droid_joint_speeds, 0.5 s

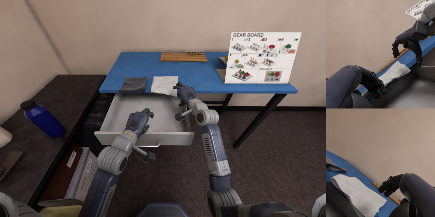R joints -3 21 -4 95 23 -36 -20, 640 -81 877, 67 24 -70, 66 24 71, 82, tips 15 -2 124, 23 95 125, 6 95 125, -10 40 66, -21 39 59. L joints -21 -8 2 128 -2 -41 2, 467 67 873, 64 -20 -75, -71 23 -67, 32, tips 15 -24 124, 24 -70 125, 6 -71 125, -10 -40 66, -22 -40 59. Torso joints 460. Base. Head 0 46. Camera 113 0 1323, 70 0 -72, 0 -100 0

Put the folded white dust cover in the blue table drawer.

[0.00, 0.02, -0.03, -0.15, 0.07, 0.12, -0.08, 0.15, 0.000, 0.000, 0.000, 0.000, 0.000, 0.000, 0.000, 0.000, 0.000, 0.000, 0.000, 0.000, 0.000, 0.000, 0.000, 0.14, 0.51, 0.17, -0.49, 0.66, -0.02, -0.63, 0.67, 0.000, 0.000, 0.000, 0.000, 0.000, 0.000, 0.000, 0.000, 0.000, 0.000, 0.000, 0.000, 0.000, 0.000, 0.000, 0.000, 0.000, 0.000, 0.000, 0.00, 0.00]
